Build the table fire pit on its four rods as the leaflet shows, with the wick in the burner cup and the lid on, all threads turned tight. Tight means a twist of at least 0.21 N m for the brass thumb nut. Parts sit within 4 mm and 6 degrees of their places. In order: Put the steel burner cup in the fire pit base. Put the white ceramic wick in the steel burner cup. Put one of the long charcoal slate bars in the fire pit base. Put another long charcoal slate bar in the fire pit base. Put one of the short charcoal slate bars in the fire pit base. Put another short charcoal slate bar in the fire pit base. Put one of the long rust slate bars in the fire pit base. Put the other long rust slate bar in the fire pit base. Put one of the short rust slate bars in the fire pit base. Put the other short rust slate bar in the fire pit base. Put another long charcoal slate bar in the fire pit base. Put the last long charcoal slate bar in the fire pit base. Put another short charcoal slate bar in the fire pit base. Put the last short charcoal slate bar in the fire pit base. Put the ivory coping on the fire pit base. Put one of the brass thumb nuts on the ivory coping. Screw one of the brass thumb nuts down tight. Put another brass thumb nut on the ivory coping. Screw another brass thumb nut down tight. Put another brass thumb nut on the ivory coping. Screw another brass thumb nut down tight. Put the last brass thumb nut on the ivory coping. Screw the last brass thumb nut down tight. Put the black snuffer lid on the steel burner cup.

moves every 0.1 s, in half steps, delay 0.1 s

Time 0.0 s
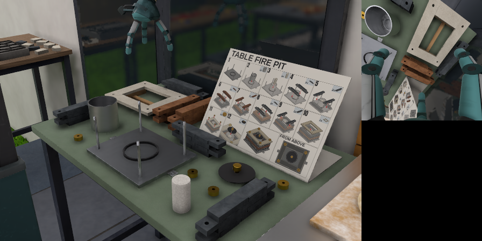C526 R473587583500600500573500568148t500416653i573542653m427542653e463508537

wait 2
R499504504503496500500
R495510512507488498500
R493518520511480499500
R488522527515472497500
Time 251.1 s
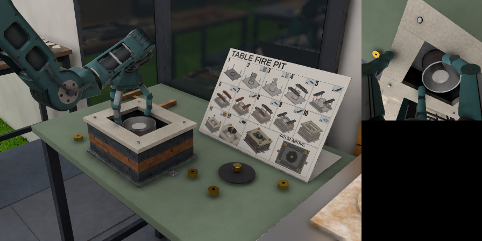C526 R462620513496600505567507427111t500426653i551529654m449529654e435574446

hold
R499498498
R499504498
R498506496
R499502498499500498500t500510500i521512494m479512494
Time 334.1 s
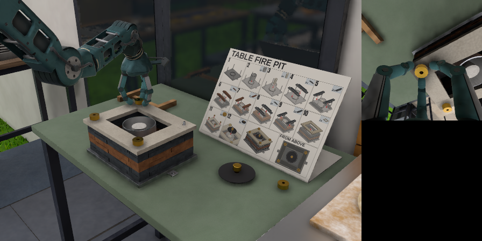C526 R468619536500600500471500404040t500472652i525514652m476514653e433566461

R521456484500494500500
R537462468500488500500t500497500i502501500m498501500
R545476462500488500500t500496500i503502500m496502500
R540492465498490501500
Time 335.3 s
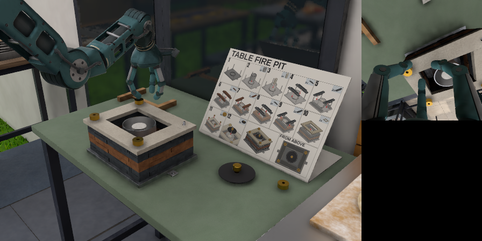C526 R478610528500600499479499402048t500468653i528516652m472516653e438566458

R505502501 B516499455
B520499445
B523499436
B525498430
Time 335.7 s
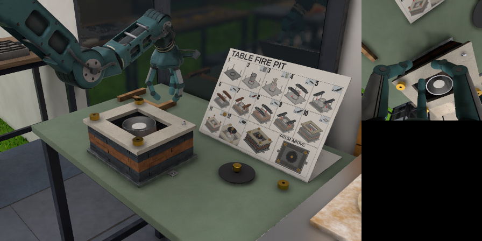C526 R496610523500600499468499405048t500468653i528516652m472516653e448566458

R500500497 B527498423
R502500496 B528498420
B528498421
B528498421
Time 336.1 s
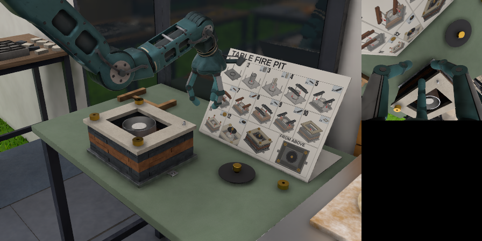C526 R527610508500600499448499414048t500468653i528516652m472516653e466566455

B527498425
R500498500 B525498432
B522499440
R497498501 B518499449
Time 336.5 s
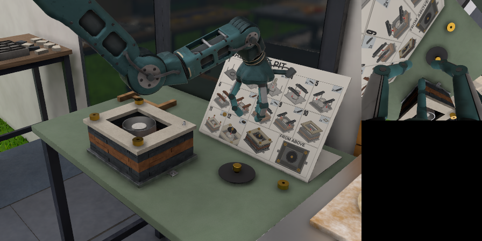C526 R555611487499600499431499428048t500468653i528516652m472516653e484566448

B514499460
B510499472
B505500486
R497498503
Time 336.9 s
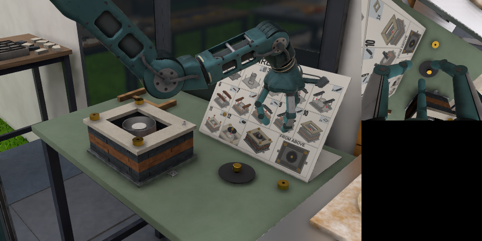C526 R568610473499600499423499437048t500468653i528516652m472516653e493566443

hold
hold
hold
hold
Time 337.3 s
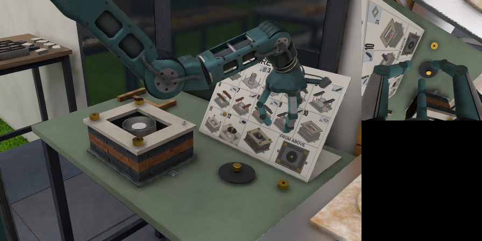C526 R568610473500600499422499437048t500468653i528516652m472516653e493566443

R502502494
R507508466500498500500
R511518435500494500500
R510542428500492500500
